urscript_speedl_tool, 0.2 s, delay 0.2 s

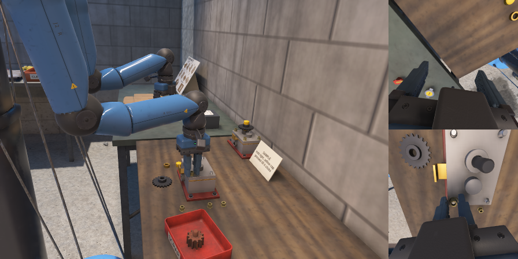R 12 430 750, 0 100 0, 92 0 40, 21. L -113 347 1131, 0 100 0, -53 0 -85, 94. Base. Camera 517, 2 36 93, 100 -4 0

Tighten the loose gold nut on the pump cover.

speedl(in_tool([0.003, -0.003, 0.000, -0.02, -0.03, -2.20]), a=5) # right
rq_move(198) # right
speedl(in_tool([0.000, 0.000, 0.000, 0.00, 0.00, 0.00]), a=5) # left
rq_move(0) # left
set_base([0.000, 0.000, 0.00])
